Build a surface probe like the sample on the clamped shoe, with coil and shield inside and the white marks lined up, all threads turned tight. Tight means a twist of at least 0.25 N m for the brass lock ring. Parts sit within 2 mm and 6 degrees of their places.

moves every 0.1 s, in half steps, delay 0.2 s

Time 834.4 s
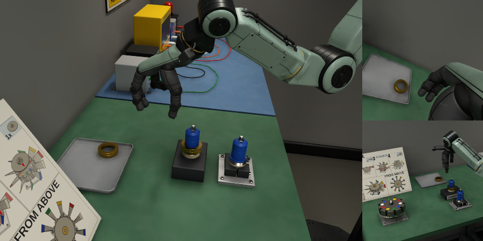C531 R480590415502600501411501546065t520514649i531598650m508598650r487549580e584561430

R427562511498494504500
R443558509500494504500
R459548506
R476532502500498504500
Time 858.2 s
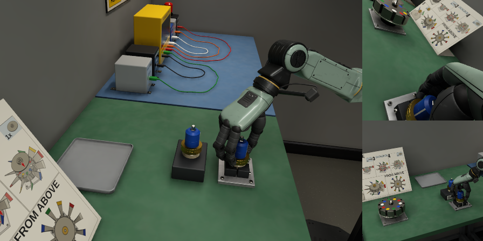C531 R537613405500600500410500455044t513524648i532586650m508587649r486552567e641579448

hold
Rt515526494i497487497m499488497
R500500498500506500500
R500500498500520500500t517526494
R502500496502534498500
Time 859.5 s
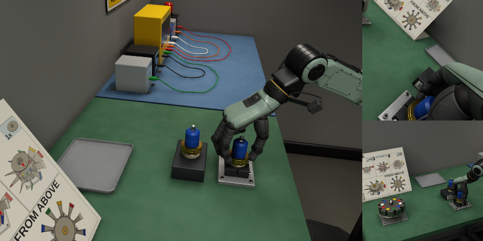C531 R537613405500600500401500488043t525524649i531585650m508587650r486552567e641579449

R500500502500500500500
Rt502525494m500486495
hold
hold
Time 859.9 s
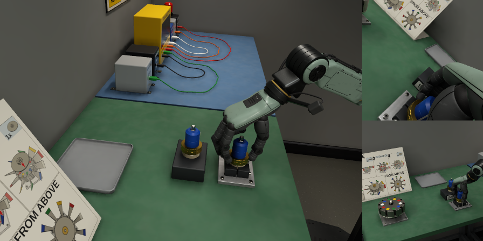C531 R537613404499600500401499487043t524524649i531585650m508587650r486552567e641579449

R499500506t501522496i498491498m500488497
R499500508500500498500t500509499i499496499m500495499
Rt501500500i500501500m499500500
Rt500499500m500501500
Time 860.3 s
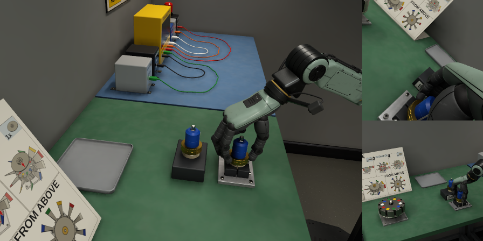C531 R537613405500600500401500487044t524524649i531585650m508588650r486552567e641579449

hold
R502498504t499500500i499500500m500501500
R500482502t499499500i500502500m500502500
R500462502t498495500i500507500m500506500r500499502
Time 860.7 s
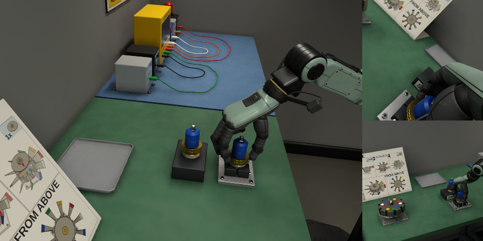C531 R537613405500600500401500487048t525521649i531587650m508589650r486552567e641579449

R500438502t497491500i500511500m500509500r501497507
R500424502t497490500i500512500m500510500r501497508
R500426500t497490500i500511500m500510500r501498508
R500436500t498493500i500508500m500508500r500499505
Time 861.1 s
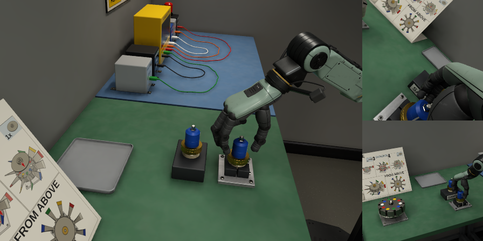C531 R537602406500600500401500488062t522515649i531596650m508596650r486550572e637579447

R500452500r500500504
R500468500
hold
R500496500
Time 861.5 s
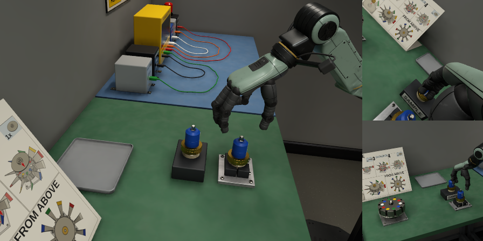C531 R537590406500600500401500487080t520507649i531606650m508606650r487548579e632579444

hold
hold
hold
hold
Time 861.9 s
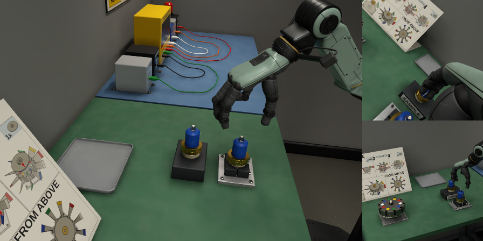C531 R537589406500600500401500487080t520506649i531606650m508606650r487549579e631579444

hold
hold
hold
hold
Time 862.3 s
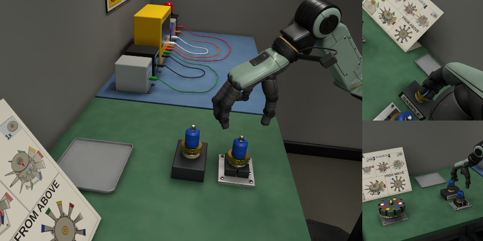C531 R537589406500600500401500487080t520506649i531606650m508606650r487549579e631579444

hold
hold
hold
hold
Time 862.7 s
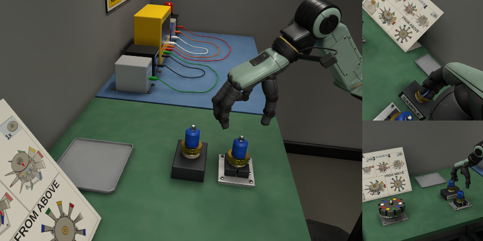C531 R537589406500600500401500487080t520506649i531606650m508606650r487549579e631579444

done
